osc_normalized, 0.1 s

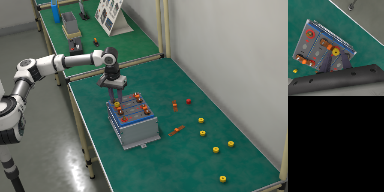R 617 351 175, -1 0 -100, -91 42 0, 30. Base. Camera 771 -1079 1160, -1 82 -57, 100 -4 -8

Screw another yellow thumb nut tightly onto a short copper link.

[-0.001, -0.002, 0.045, 0.000, 0.000, 0.000, 0.46, 0.000, 0.000, 0.000]
